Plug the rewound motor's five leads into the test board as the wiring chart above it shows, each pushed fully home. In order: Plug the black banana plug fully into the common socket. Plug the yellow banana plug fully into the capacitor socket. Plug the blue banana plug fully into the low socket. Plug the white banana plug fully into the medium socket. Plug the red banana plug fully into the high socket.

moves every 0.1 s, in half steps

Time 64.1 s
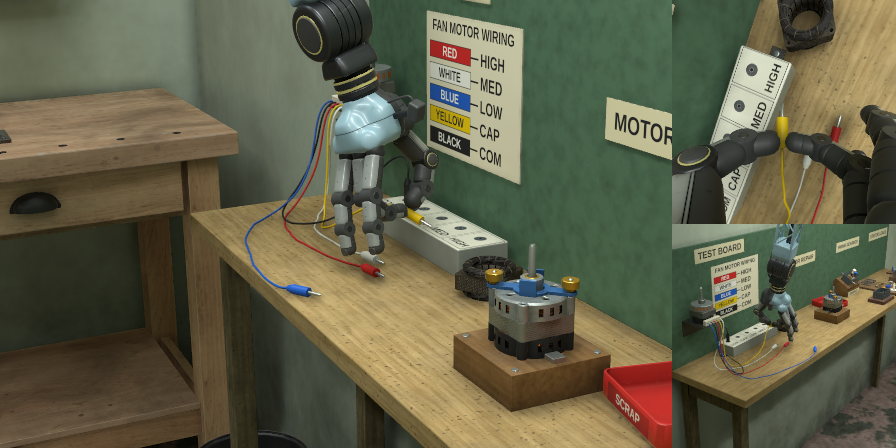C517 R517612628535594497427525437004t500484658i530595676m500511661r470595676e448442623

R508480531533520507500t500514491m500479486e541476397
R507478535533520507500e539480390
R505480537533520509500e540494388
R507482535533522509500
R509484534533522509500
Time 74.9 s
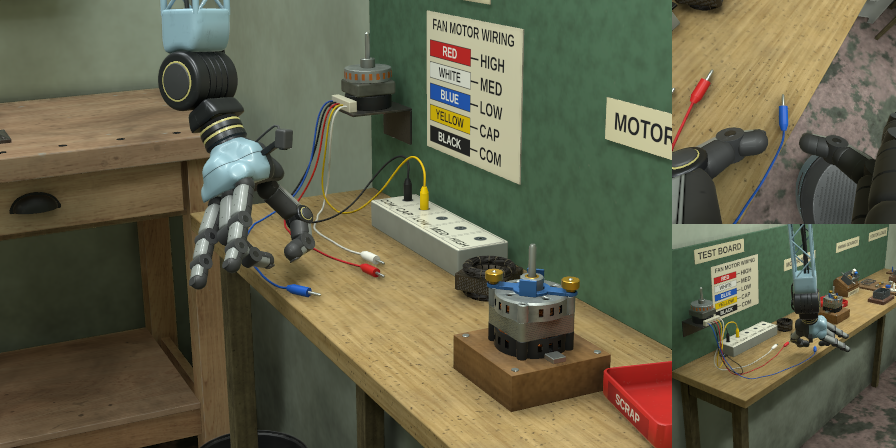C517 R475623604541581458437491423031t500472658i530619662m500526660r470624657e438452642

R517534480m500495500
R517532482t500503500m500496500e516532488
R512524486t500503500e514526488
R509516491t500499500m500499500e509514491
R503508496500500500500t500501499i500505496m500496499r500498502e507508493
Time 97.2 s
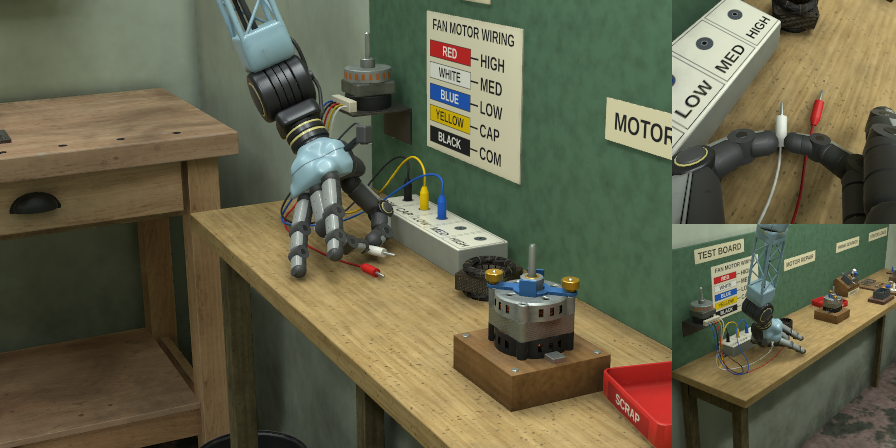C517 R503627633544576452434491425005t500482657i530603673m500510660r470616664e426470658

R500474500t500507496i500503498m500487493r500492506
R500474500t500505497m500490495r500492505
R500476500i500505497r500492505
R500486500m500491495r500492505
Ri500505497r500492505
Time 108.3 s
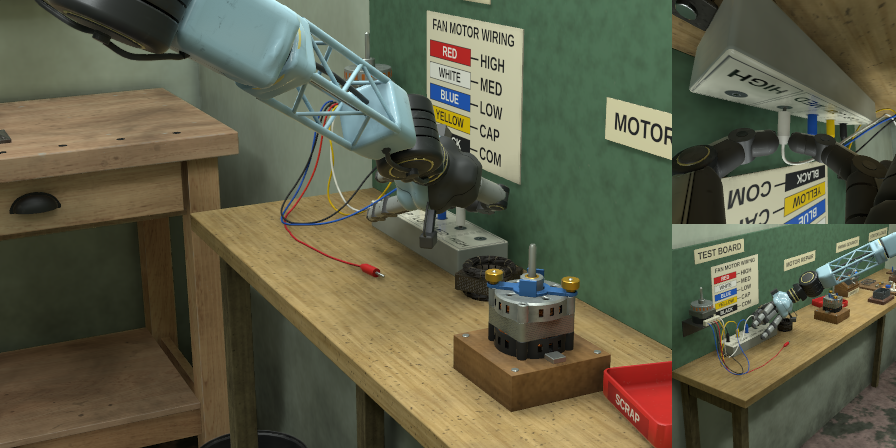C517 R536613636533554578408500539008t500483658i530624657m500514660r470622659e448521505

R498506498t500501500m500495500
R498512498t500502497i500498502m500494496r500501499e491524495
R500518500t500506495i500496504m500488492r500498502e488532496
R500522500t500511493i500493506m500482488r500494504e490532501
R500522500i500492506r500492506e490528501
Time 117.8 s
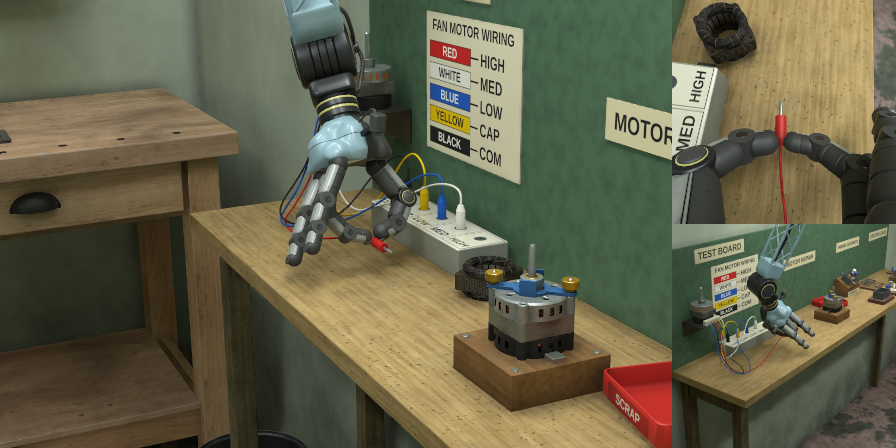C517 R505619619523586454411500455004t500482658i530604673m500510661r470607671e458460604

R529474494534512489500i500500499r500494503e505450436
R531476492536514489500t500509495i500499500m500487492r500495503e503454438
R533474493536512489500t500510494i500496502m500485490r500497501e501456437
R535472493536512491500t500511493i500494503m500483489r500497501
R535474493535514493500t500513492m500481487
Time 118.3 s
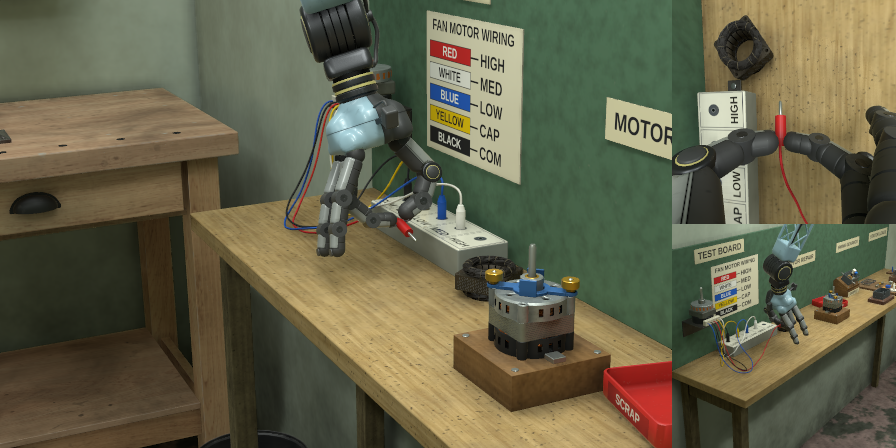C517 R514612617528594480407522470004t500482658i530599675m500510661r470601674e459448588

R537476493537514493500m500480487r500496502
R535478493537514493500t500515492i500498500m500478486r500496502
R535476493537514495500t500515491r500496502
R535480493537512497500i500499500m500478485
R535482495537512497500e502498430
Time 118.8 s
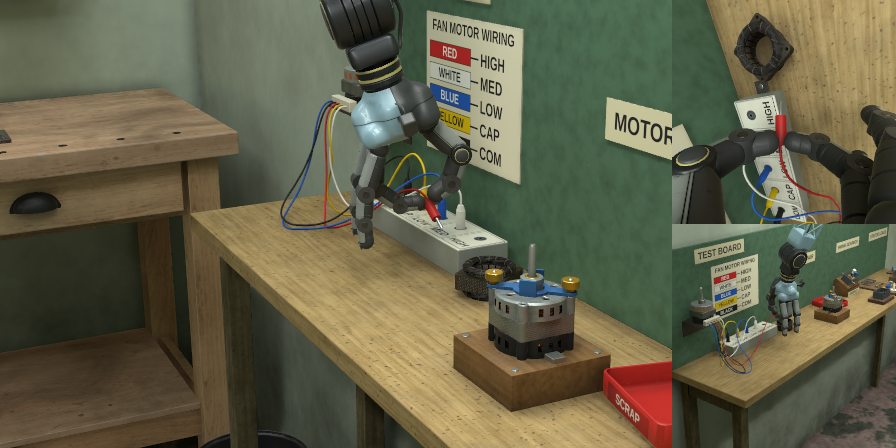C517 R524606616532594507406533492004t500483658i530595676m500510662r470596676e459442572

R533484496536514499500e505508424
R533486498538514501500e505518418
R533488498538512501500e504526412
R530492500538512503500e502534413
R528494502538512505500e505532438
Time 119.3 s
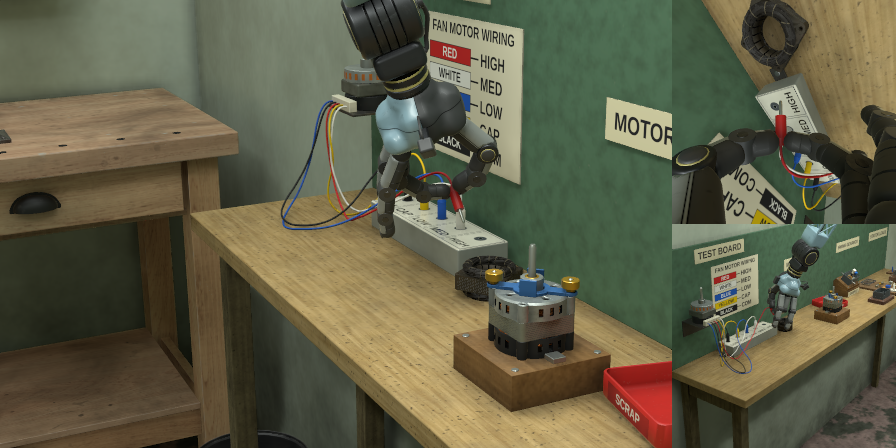C517 R532603617534588534406530515004t500483658i530595676m500510662r470595676e460447551

R528496504538514505500e505528462
R521502507541512508500e506534471
R520504503539512509500e507540467
R516506502537510509500e507544465
R516506504537510509500e509552465
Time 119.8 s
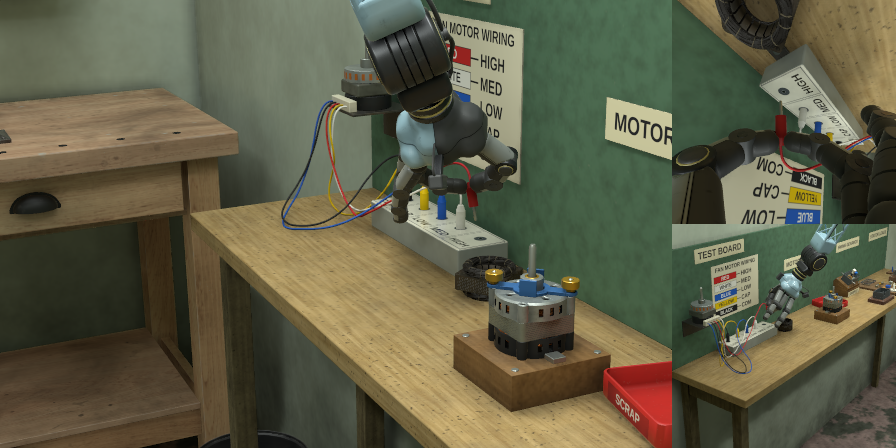C517 R538602619533574558407515534004t500483658i530595676m500510662r470595676e461455544

R511510506537510511500e509558467
R509512505535508513500e508560471
R507516505525506510500
R503518505515504506500
R501512504t500513492i500499501m500479487r500499500
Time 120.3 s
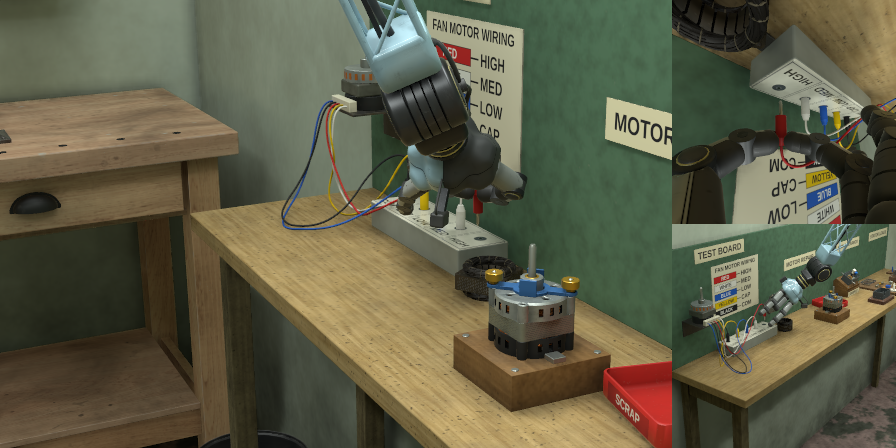C517 R540606621531560573409495542004t500483658i530595676m500510662r470595676e463468538

Rt500509494i500498501m500485491r500497501
R500500500t500507495m500488493
Ri500499500r500499500
Rr500501500
Ri500501500
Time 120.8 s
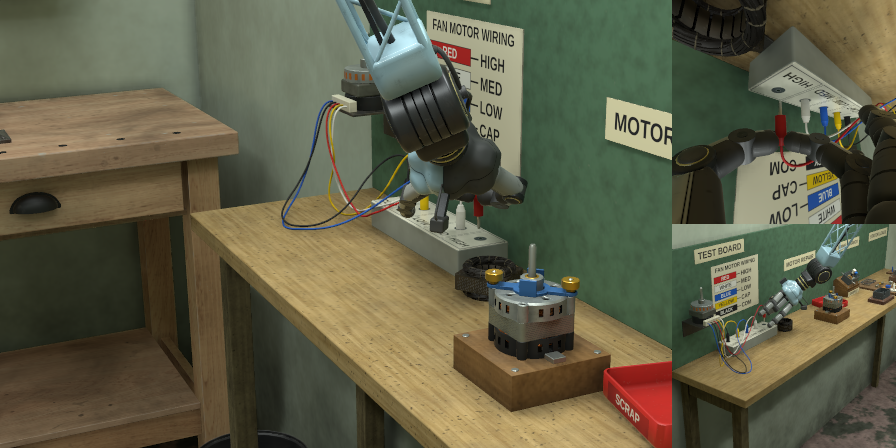C517 R540606621531560574409495542004t500482658i530593677m500510662r470593677e464469538

R500500500502500500500
R502506500504502501500
R504512501504506503500
R504514501504504503500
R502514500502502500500
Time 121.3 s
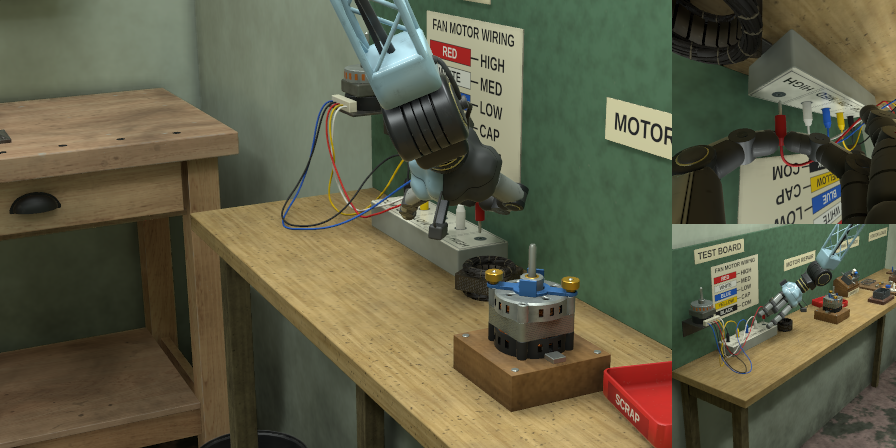C517 R541609621532558575410493544004t500482658i530594677m500510662r470594677e464472537

R500512500
R500510498
R500510498
R500512500
hold
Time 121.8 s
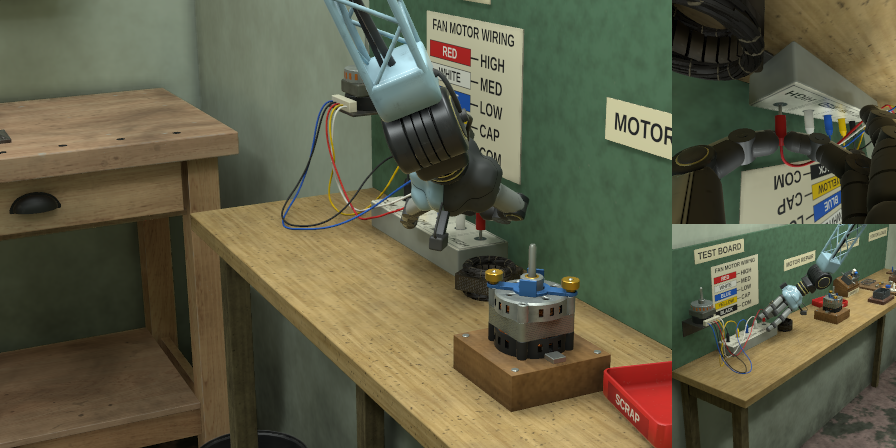C517 R541612621532558575411493544004t500482658i530594677m500510662r470594677e464475537

hold
Rt500509495m500486492r500500499
Rt500507496m500488493
R500502500t500509495i500501499m500485491
R500510500t500511494m500483489
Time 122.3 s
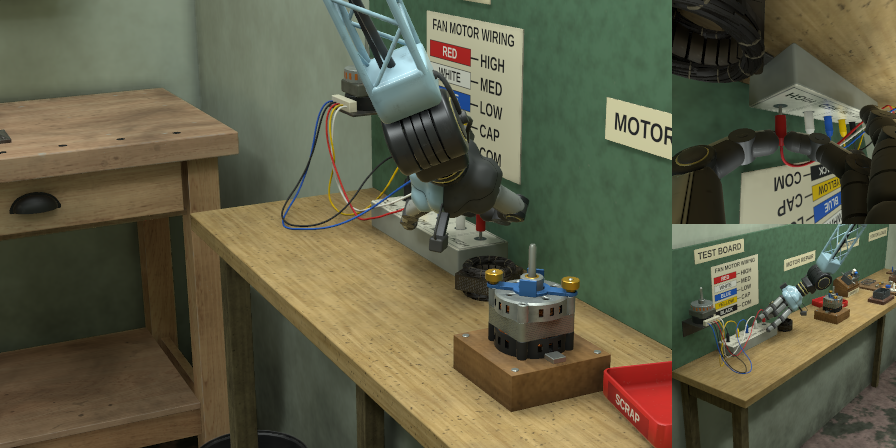C517 R541612621532558575411493544004t500482658i530594676m500510662r470594676e464476537

R498518502t500512493m500481488
R500524502t500513492m500479486
R500522500t500514491m500477484
R498518500
hold
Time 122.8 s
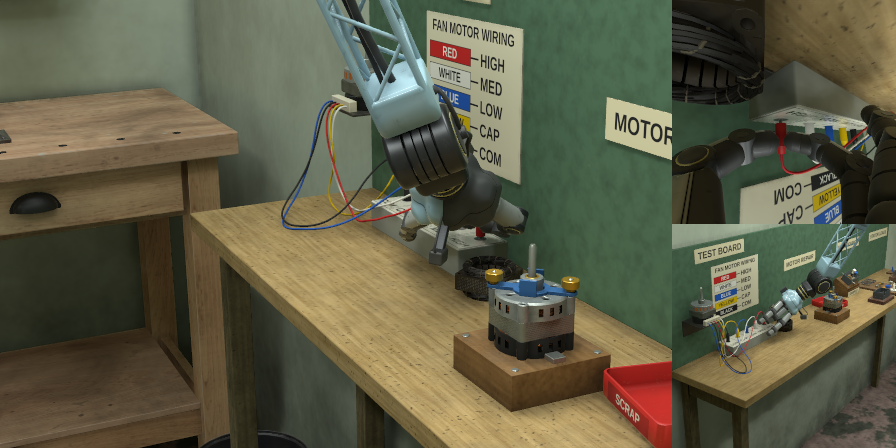C517 R541616620532558575411493544004t500483658i530595676m500510662r470594676e465479538

R500504502t500514492
hold
hold
R500502502
R500500502
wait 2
Rt500507496m500488493
R501500504t500500499m500499500
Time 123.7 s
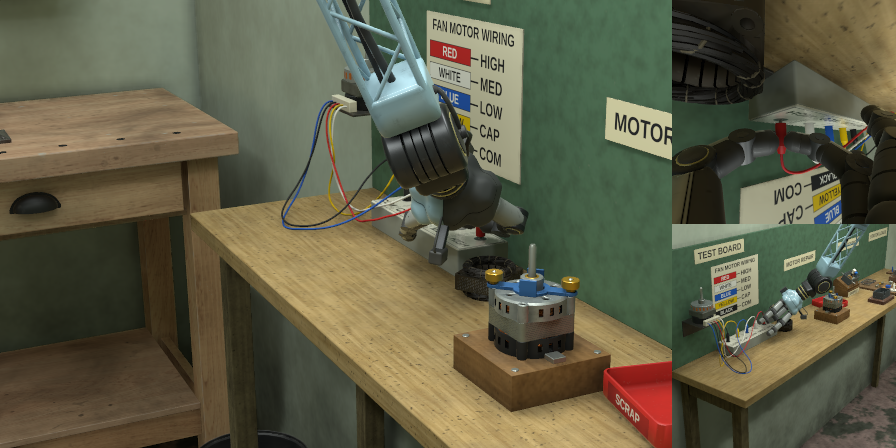C517 R541616621532558575411493544004t500483658i530595676m500510662r470594676e465479538

Rt500499500m500501500
R501498504500498498500
R503494506499496496500t500498500m500502500
R505490507497496494500i500502499m500502500r500502499e499498494
R507488509497494490500t500494500i500504498m500506500r500504498e499500494
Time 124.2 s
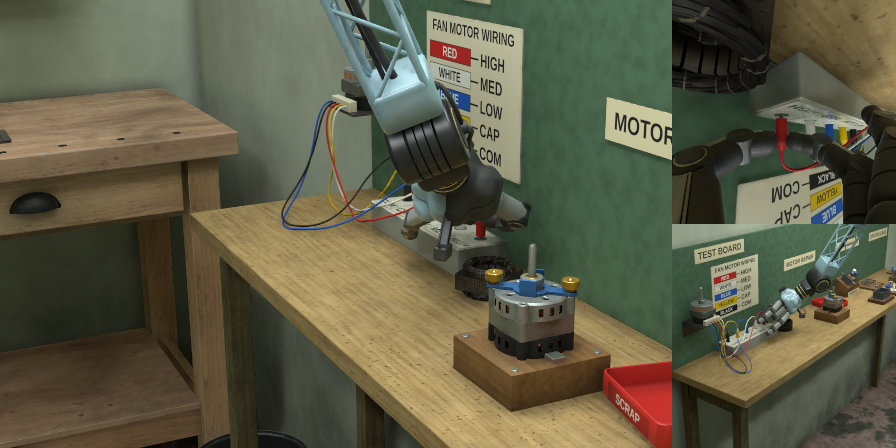C517 R542615622533558575409497542009t500480658i530596675m500513662r470595676e465479538

R507488509497492490500t500492501i500514492m500510498r500514493
R505492507t500494500i500517491m500510497r500522488
Rt500499500i500521487m500504499r500520488
R500500500t500502500i500516489m500499500r500515489
Rt500503500i500510492r500508493
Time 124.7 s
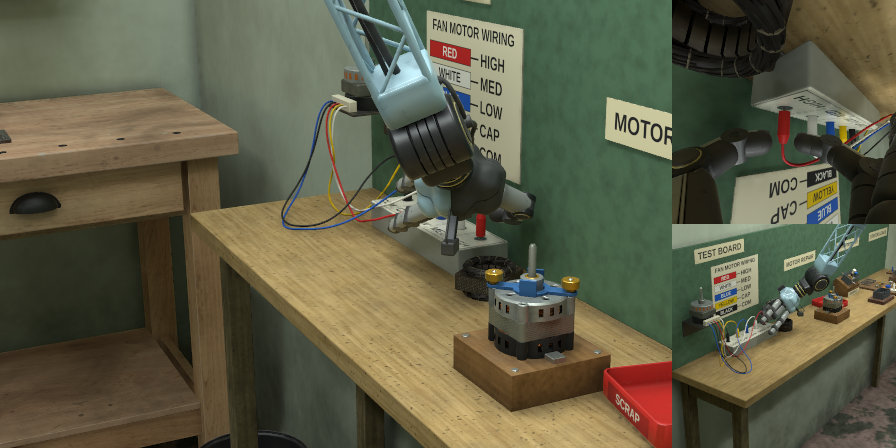C517 R543613623532557575408501539021t500476658i530620661m500520660r470620661e465478538

Rt500504500i500506495m500499500r500506495
Rt500505500m500496500
R500500498500500498500m500495500
Rt500504500m500495500
Rt500504500m500495500
